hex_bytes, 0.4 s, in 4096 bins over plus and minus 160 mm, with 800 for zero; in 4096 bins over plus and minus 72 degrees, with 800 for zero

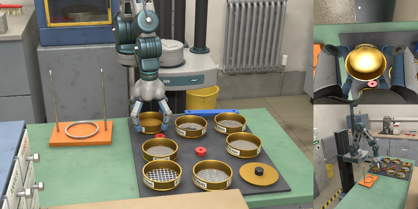R -26 669 1216, 0 100 0, 78 -1 -63, 101, tips 0 -59 157, 60 0 158, 0 60 158, -60 0 158. Base. Camera 707, 0 45 89, 100 0 0

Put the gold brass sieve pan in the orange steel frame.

7F68086C3800800800777800800800800800800800800800800800800800800800
